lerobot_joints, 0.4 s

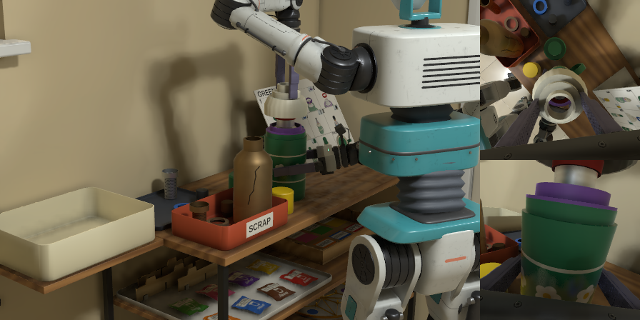R joints 42 19 -86 87 -63 -9 -70, 470 174 93, 44 88 -18, 89 -45 0, 123. L joints 119 34 -105 96 113 -90 146, 461 156 314, 0 0 -100, 100 -4 0, 79. Torso joints 398. Base. Camera -1477 1136 725, 88 -38 -27, -40 -92 0
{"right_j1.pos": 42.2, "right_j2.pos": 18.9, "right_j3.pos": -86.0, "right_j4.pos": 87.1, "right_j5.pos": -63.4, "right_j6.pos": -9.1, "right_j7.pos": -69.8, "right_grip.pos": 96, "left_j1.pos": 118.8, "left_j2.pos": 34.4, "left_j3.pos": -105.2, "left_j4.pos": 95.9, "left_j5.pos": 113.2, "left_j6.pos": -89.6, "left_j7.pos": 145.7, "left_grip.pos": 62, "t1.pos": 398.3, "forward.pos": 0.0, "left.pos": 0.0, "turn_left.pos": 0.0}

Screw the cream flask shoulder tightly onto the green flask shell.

{"right_j1.pos": 42.4, "right_j2.pos": 19.0, "right_j3.pos": -86.2, "right_j4.pos": 87.2, "right_j5.pos": -63.1, "right_j6.pos": -9.3, "right_j7.pos": -69.8, "right_grip.pos": 88, "left_j1.pos": 114.9, "left_j2.pos": 35.3, "left_j3.pos": -106.7, "left_j4.pos": 98.5, "left_j5.pos": 109.7, "left_j6.pos": -85.5, "left_j7.pos": 146.9, "left_grip.pos": 54, "t1.pos": 398.5, "forward.pos": 0.0, "left.pos": 0.1, "turn_left.pos": 0.0}
